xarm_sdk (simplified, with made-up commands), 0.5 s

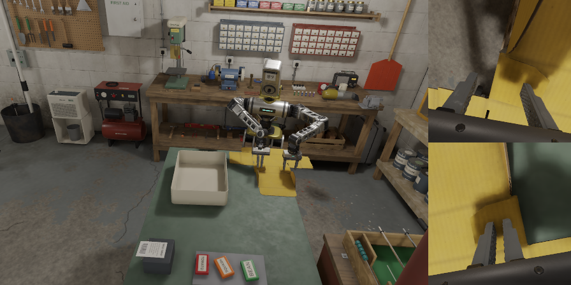R 577 10 883, 38 7 -92, 20 -98 1, 11. L 541 200 882, 0 2 -100, 21 -98 -2, 62. Base. Camera 2134 28 1926, -85 -18 -50, -23 97 5
right.set_servo_cartesian([577.3, 10.4, 883.3, 179.7, -22.4, 11.7])
right.set_gripper_position(88)
left.set_servo_cartesian([540.7, 200.4, 881.5, -178.9, -0.5, 12.1])
left.set_gripper_position(477)
base.move(0.0, 0.0, 0.0)

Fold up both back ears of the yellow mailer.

right.set_servo_cartesian([553.2, -12.6, 917.1, 180.2, -19.3, 11.6])
right.set_gripper_position(90)
left.set_servo_cartesian([511.9, 209.2, 911.9, -180.0, -0.2, 12.1])
left.set_gripper_position(483)
